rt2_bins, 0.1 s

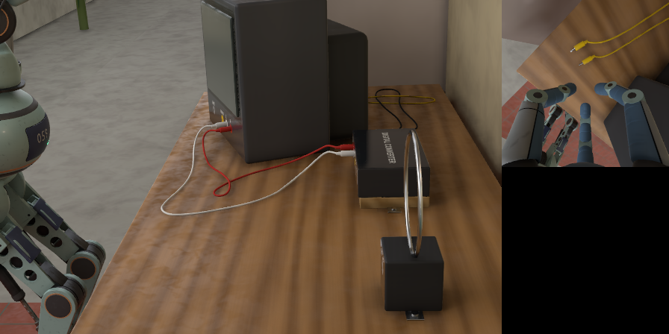R 525 288 121, 15 3 -99, 33 -94 2, 33, tips 0 -24 147, 21 13 146, -21 12 147. Base. Camera 765 -1733 569, -10 93 -35, 99 8 -6

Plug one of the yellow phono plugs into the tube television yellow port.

0 133 129 125 129 131 114 196 128 128 128 128 128 128 128 128 128 128 128 128
